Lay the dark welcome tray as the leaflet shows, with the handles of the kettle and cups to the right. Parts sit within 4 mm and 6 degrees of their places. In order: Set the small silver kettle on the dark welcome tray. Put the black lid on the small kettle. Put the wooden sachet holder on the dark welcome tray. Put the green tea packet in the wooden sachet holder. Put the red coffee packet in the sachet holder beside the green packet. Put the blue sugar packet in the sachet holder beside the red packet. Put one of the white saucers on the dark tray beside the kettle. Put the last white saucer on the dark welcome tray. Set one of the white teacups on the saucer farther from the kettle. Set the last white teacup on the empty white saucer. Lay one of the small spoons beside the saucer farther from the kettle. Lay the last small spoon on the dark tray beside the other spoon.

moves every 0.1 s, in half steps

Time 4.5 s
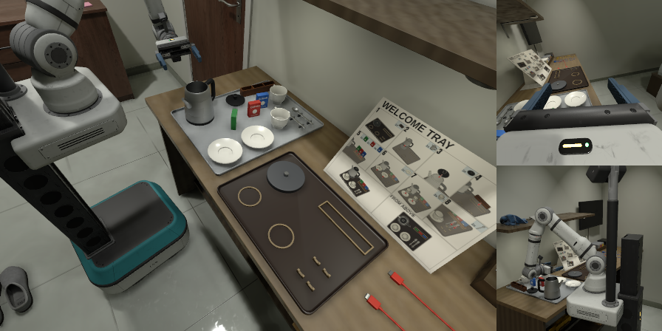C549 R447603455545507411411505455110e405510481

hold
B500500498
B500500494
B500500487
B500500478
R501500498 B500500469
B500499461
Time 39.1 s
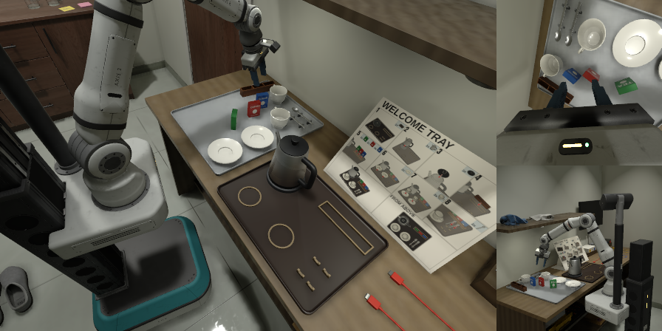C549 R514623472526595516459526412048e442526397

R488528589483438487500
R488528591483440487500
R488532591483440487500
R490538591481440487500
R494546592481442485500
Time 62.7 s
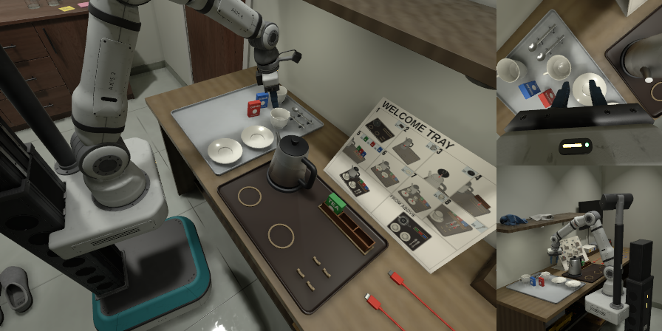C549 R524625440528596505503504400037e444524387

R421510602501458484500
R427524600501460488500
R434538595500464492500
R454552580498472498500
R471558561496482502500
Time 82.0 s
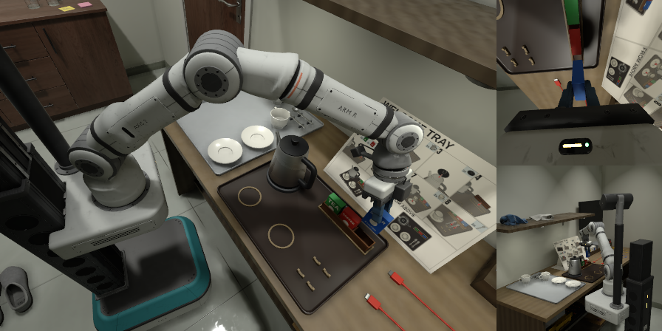C549 R587632329519594473582500557020e485550354

R503540488
R502544498
R500542500
R500532500
R500516500
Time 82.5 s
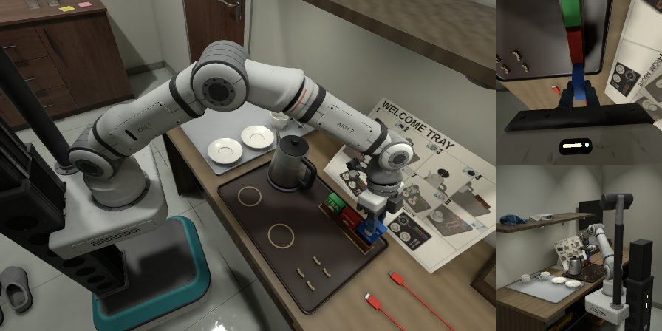C549 R587642328519594472583500556020e488554353

hold
hold
hold
R498502500
R498506500
R498510500
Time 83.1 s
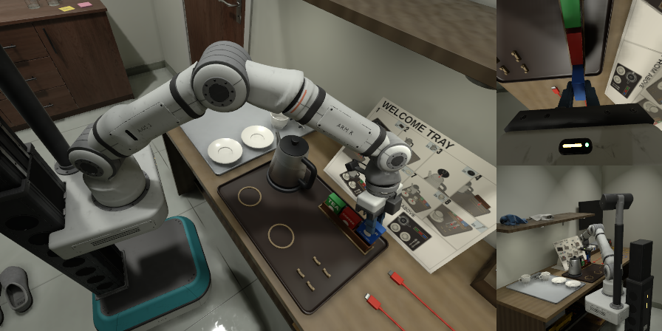C549 R587643328519594472583500556020e489554353

R498512500500500502500
R498512500
R498510502
R498510500
R500510500
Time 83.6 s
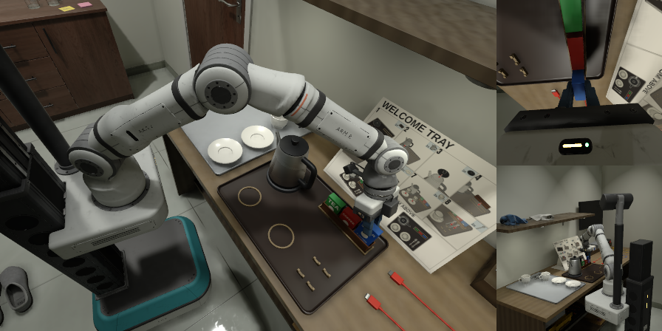C549 R587646328518594472583500556020e489555353

R500512500
R500510500
R500510500
R500510500
R500510500
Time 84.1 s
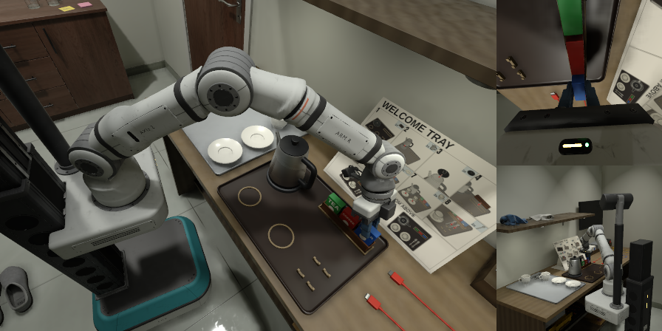C549 R587649329518594472583500556020e490556353

R500510500
R500510500
R500512500
R500510500
R500508500
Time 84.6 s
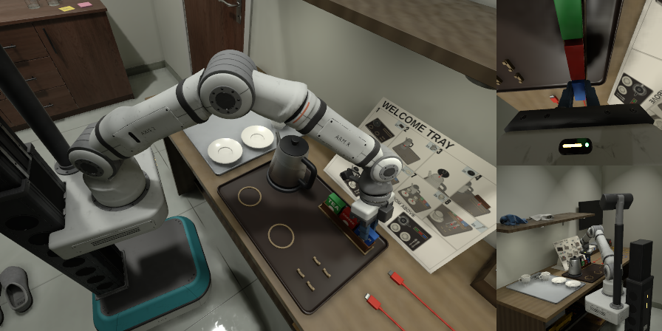C549 R587652329518594472583500556020e491558353

R498504500
R498504500
hold
R500500500
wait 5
R498500500500500500516
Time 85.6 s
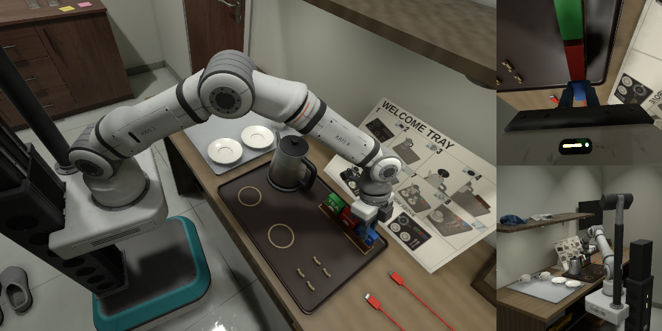C549 R587652329519594472583500556020e491558353

hold
hold
hold
hold
hold
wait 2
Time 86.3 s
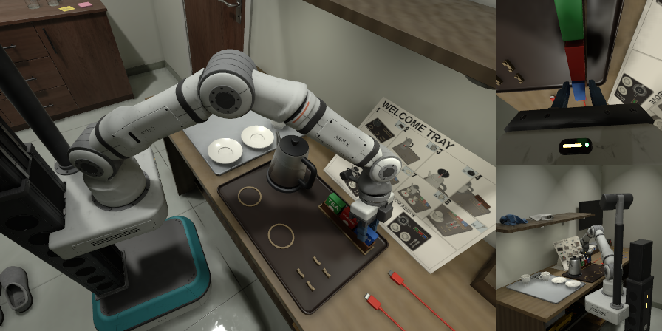C549 R587652329519594472583500556036e491558353

R494476508
R489454521500498500500
R478444545498494500500
R469448572498488504500
R463458596494484510500
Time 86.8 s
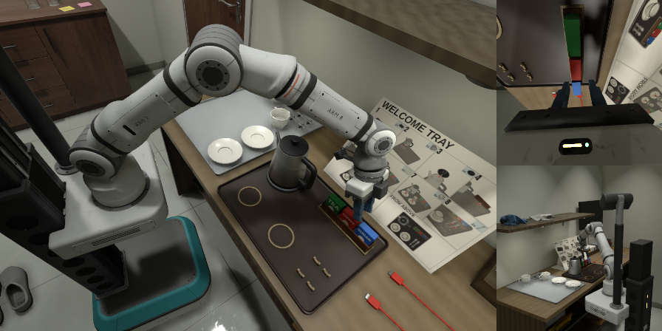C549 R581641341518594472579503562036e485549358

R457468608493480514500
R455480614491478516500
R455486614489478517482
R455494614487478519500
R455500614487478519500
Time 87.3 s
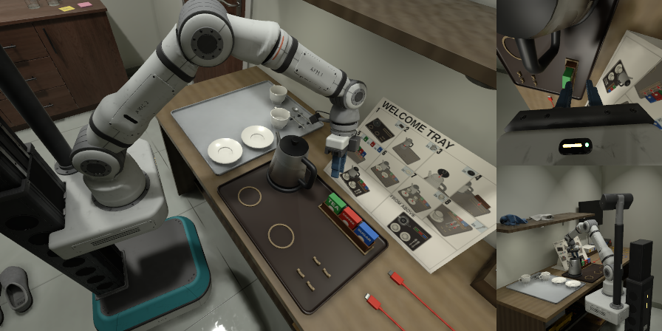C549 R570636369511593466565519574027e479544374

R453504612487476519500
R451504610485476519500
R447504609483476517500
R443504609483476517500
R437502605483476517500
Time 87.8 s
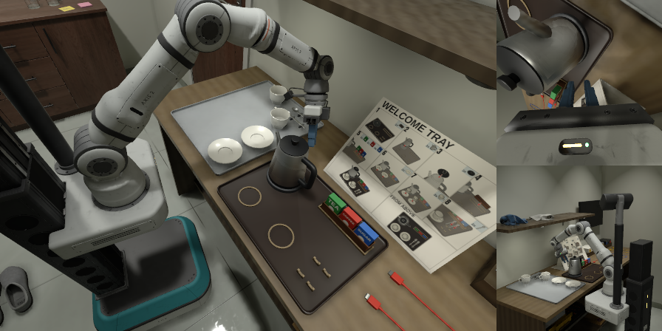C549 R554637402505588452539542582018e475545391

R435500601483476515500
R431498597481476513500
R429498598479476511500
R426498596479476511500
R426500594478476509500
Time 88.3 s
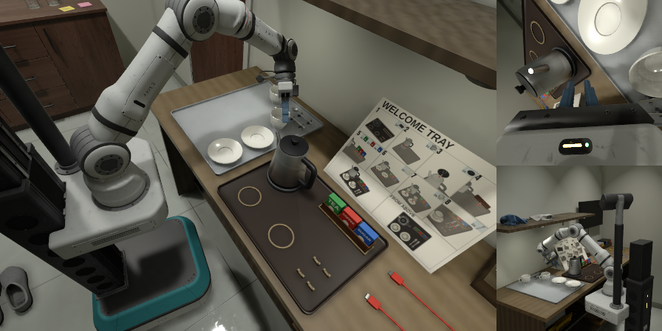C549 R535637428509578437514561578018e467548409

R422506590478476509500
R422514586476476509500
R424530578474478509500
R429544565476480509500
R442556543480486509500
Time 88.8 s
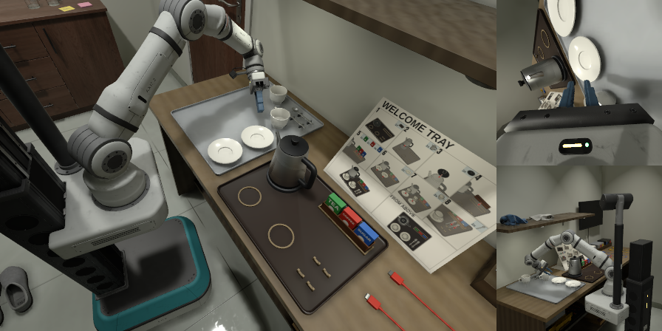C549 R514645449518563424494577563018e458556427

R459560520482490509500
R480552501486496509500
R494538490492500506500
R498520490
hold
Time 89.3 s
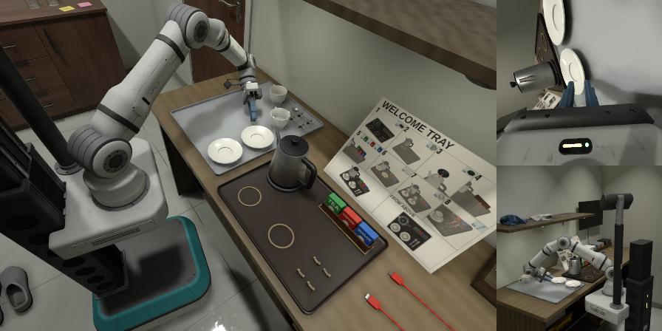C549 R510655449517557420488582556018e458565434

R500500500
hold
R500502500
R500508496
R502516492
R504520490
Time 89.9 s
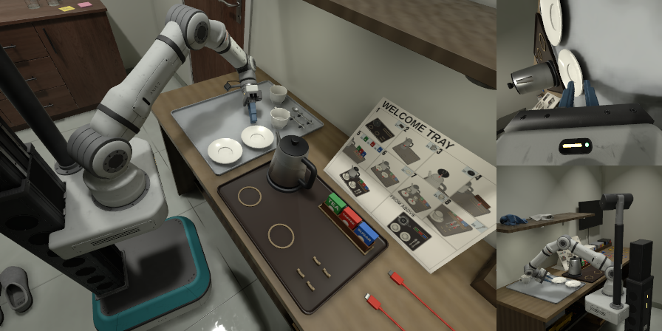C549 R510658448517557420488582556018e459565434

R503520488500502500500
R503516486
R503512484
R503506482
R503500482
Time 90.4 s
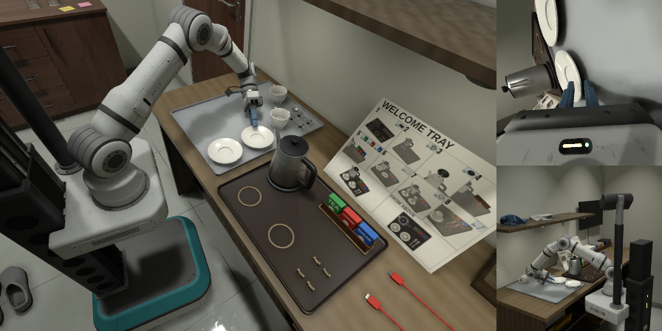C549 R511661444516557420489582556018e461566433

R501500488
R500500496
hold
R500500500500500500481
hold
hold
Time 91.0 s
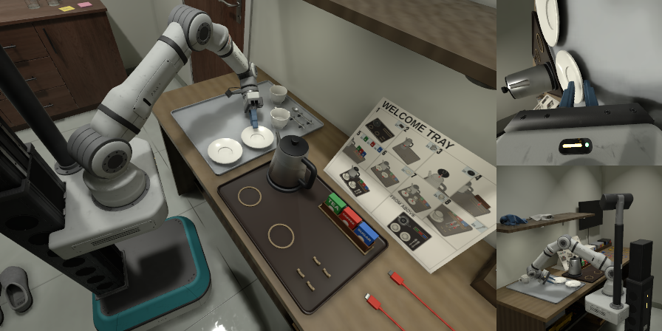C549 R511661443516557420489582556012e461565432

hold
hold
hold
hold
hold
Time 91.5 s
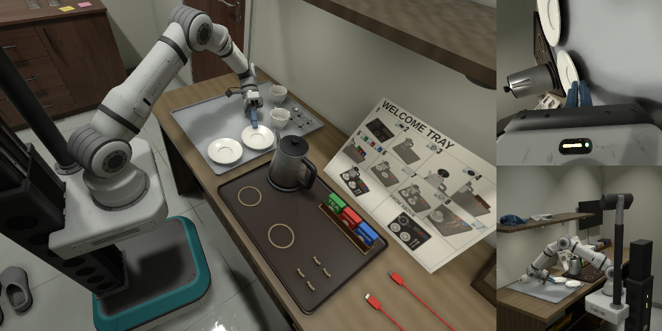C549 R511661442516556419489583555004e461566433

R500480498502500500500
R500456492502502500500
R497426470500512500500
R494410450498526500500
R489410434498542500500
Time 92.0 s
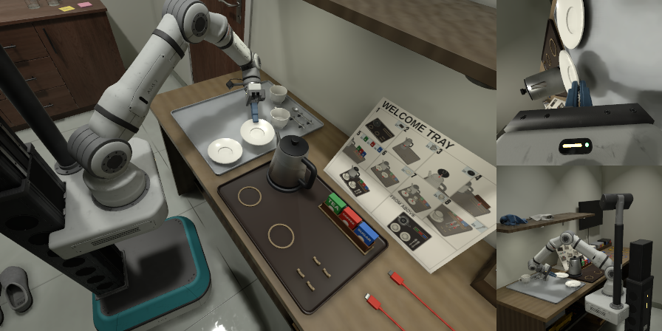C549 R511649438511556418492583556003e460556426

R485420429500556500500
R483430429500564500500
R482438427498566500500
R480444425498564500500
R478452423498564500500
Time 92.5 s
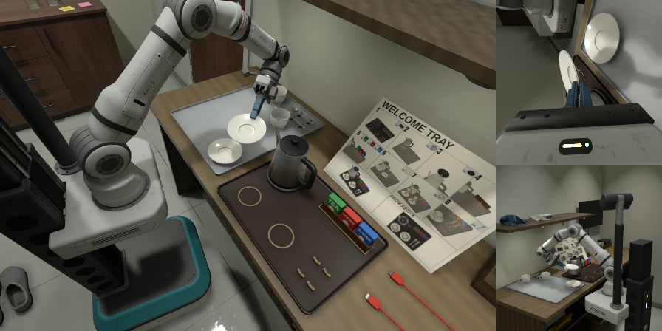C549 R506628417463557426526582550003e466546409

R478460421500564500500
R480468419500564500500
R480476417500562500500
R480484417500562500500
R482492417500564502500
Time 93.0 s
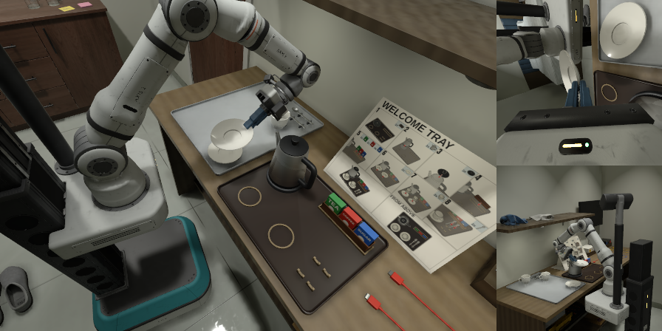C549 R501620395428557461550582527003e469538387

R484500417500564502500
R488508418500562500500
R494516420498562500500
R502528424498562500500
R511540429500562500500
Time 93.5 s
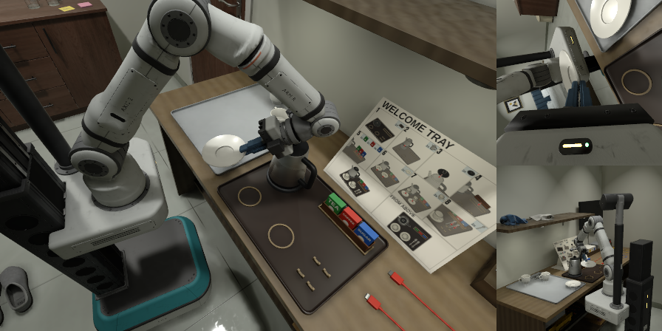C549 R499624373418557509556582493003e471536364

R521550437500562500500
R531560446500562500500
R544572456500562500500
R550578464500558500500
R547576472500544500500
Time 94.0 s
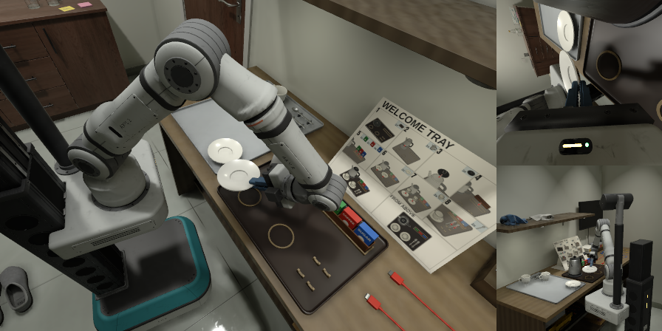C549 R508639360434556550545583466003e479545344

R539570478498528498500
R527558489498514498500
R514542495
R504522498
hold
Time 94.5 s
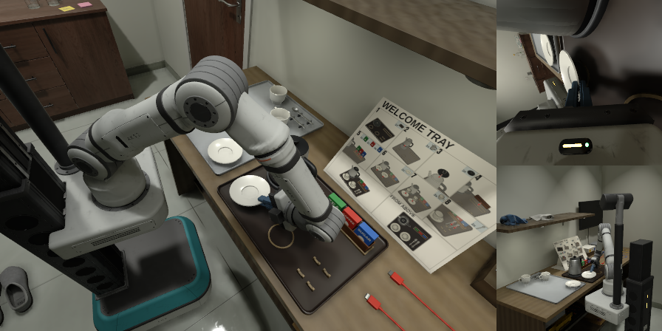C549 R515655356445557561538582457003e485554338

hold
hold
R500500500
R500504500502500500500
R500508500
R498510498502500502500
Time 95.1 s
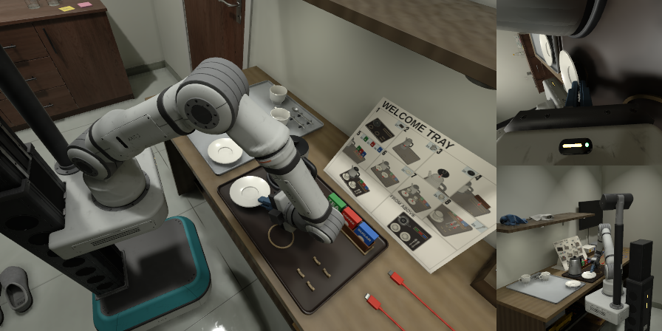C549 R515656356445557561538582457003e486554338

R498508498
R500506500
R500506502
R500506500
hold
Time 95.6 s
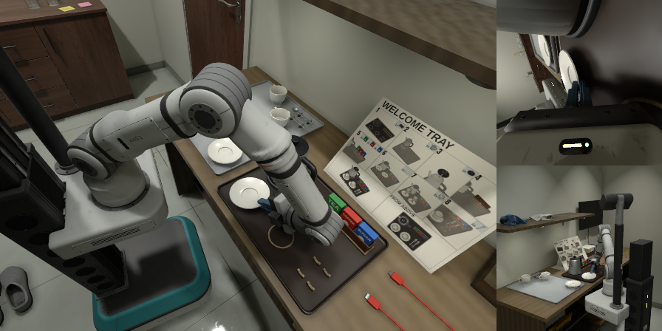C549 R515658356445556562537583458003e487556338

R500498500
hold
hold
hold
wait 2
R500500500500500500516
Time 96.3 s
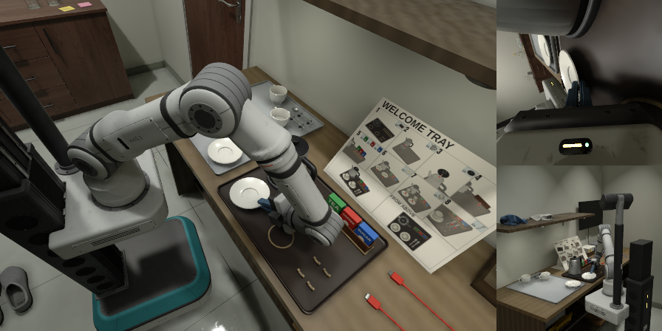C549 R515658356445556561537583458003e487556338

hold
hold
hold
hold
R498502500
R500504498
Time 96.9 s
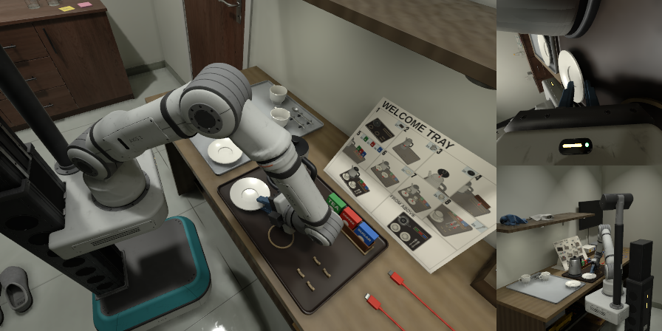C549 R515659356445556561537583458019e487556338

R502506498
R504504496
R506500494
R504500494
R502500496
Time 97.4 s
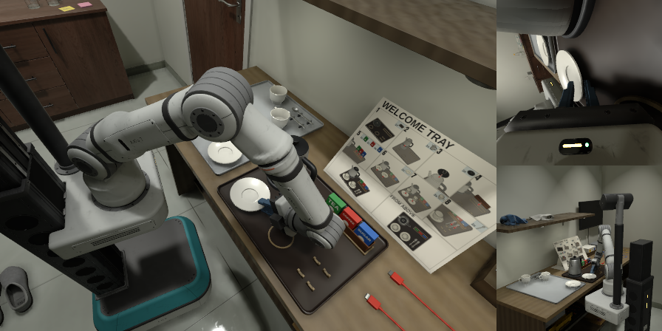C549 R516659354445556562537583458019e487557337

hold
hold
hold
R513486487
R527470477
R529454485498496494500
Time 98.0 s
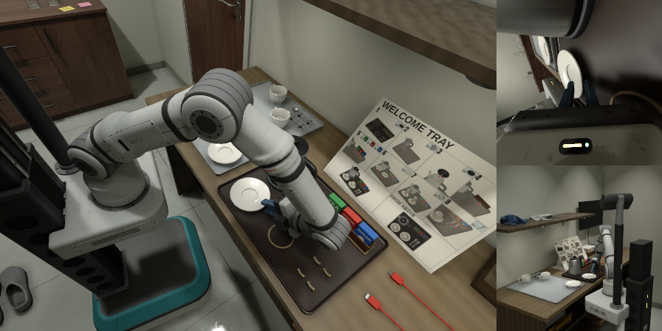C549 R519656352445556561538583458019e487558336

R524438507495492488500
R516420535493482482500
R507408554493472478500
R495408570493464478500
R486416579493460480500
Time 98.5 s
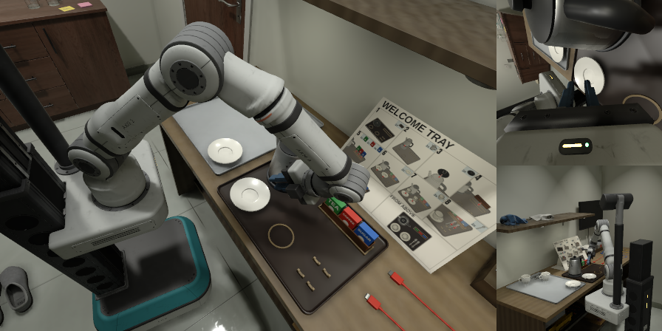C549 R523637360445568549556573462019e478543349

R478428587493458482500
R472440593495456484500
R469458600498452490500
R467478606496450494500
R467504608496450498500
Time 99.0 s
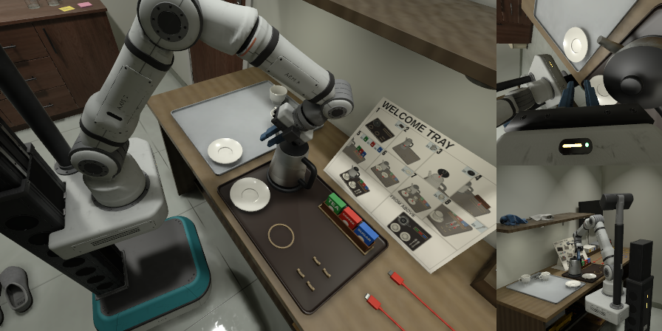C549 R515621388440578517578562491019e467533368

R467528604496452502500
R470552594494454508500
R472570583493456512500
R475584569491462514500
R477588553491468516500
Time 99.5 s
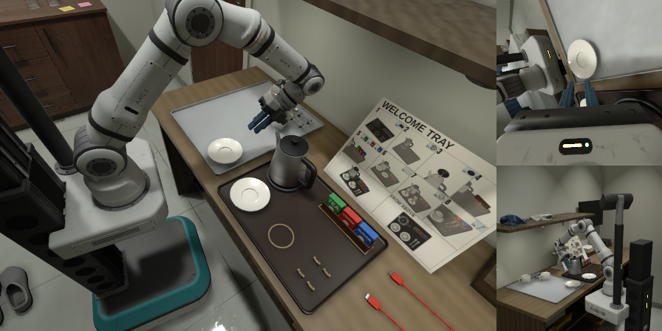C549 R506636412433573485570569519019e473543389

R480584535493476514500
R481572523495484512500
R482554509494492510500
R486538501494498508500
R492520498
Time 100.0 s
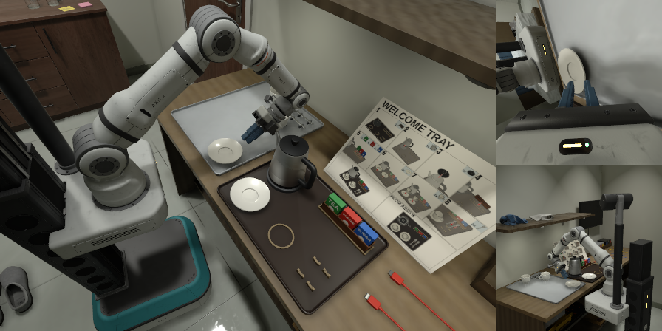C549 R501654418428563471559578523019e481556400

R498506498500500502500
hold
hold
R496508498
R492516498
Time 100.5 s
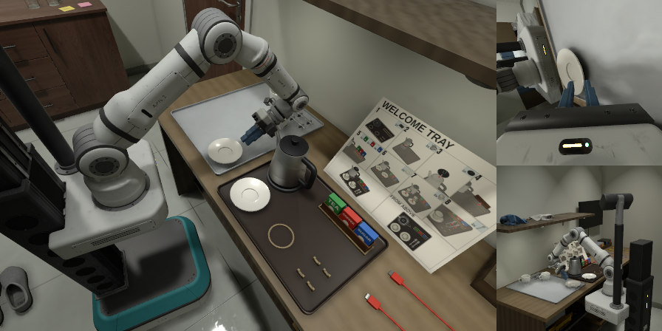C549 R501655417428562471558578523019e481557401

R490520496
R490520496
R486516495
R484512495
R482506493
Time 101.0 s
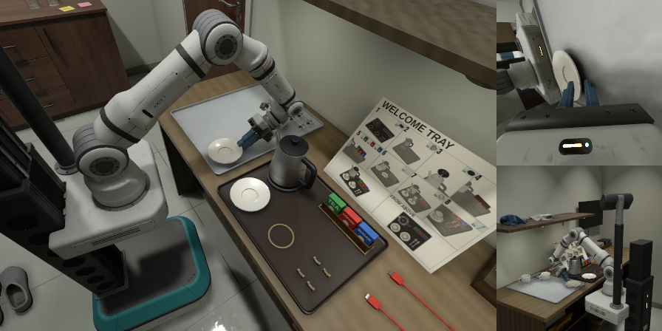C549 R498660417427562471558578523019e482557401

R484502493
R490500494
hold
hold
R500498500500502500481
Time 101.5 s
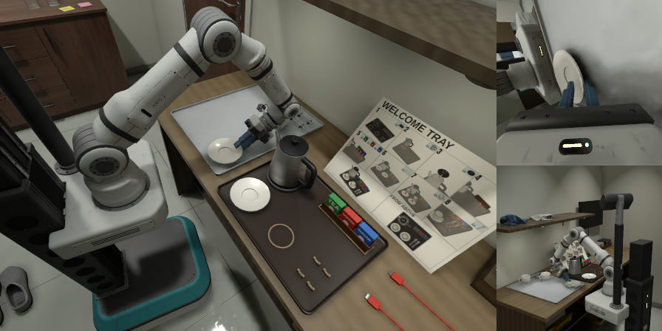C549 R495661415428562471558578523019e481556401

hold
hold
hold
hold
hold
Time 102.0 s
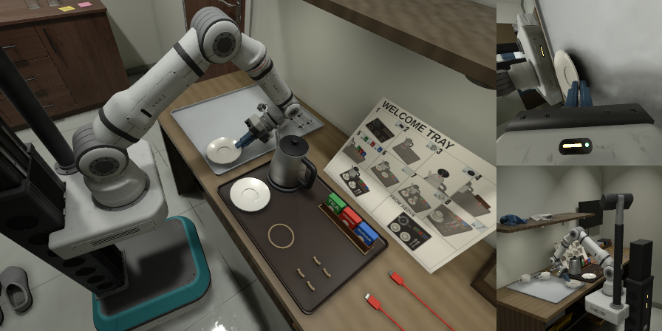C549 R495660415427562471557579522004e481556401

hold
hold
R500480500
R500454500500500498500
R494426498500506498500
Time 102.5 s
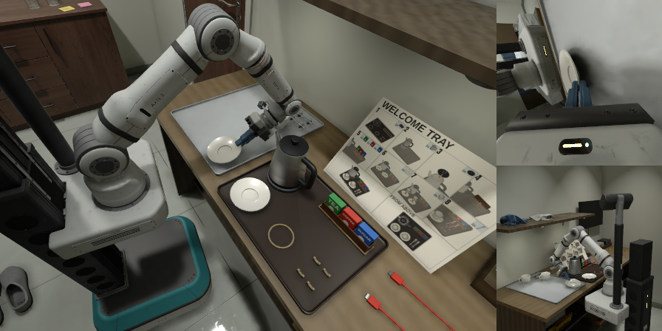C549 R495655415427562471558578522003e479553400

R486406497500514502500
R480400491500524502500
R479404481500534500500
R486416463500540500500
R499430442500544502500
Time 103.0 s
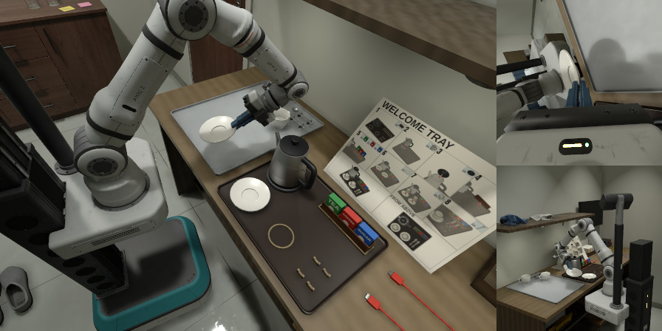C549 R491631411423563491562578507003e468537387

R514450421500548502500
R525466405500552500500
R535480396500556500500
R543492394500556500500
R549502392498556502500
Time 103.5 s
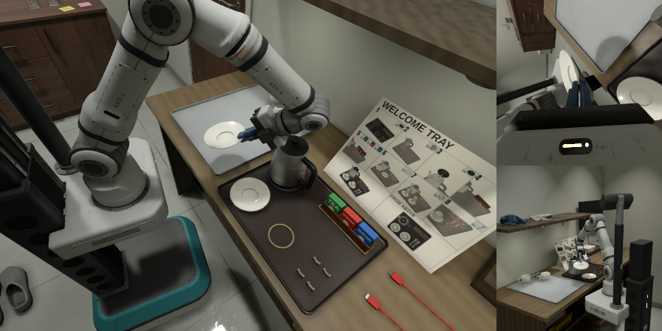C549 R499622385428562530558578477003e465531364

R551508391498558502500
R551512391500558500500
R553518391500556498500
R555526393500556500500
R555534393500558500500
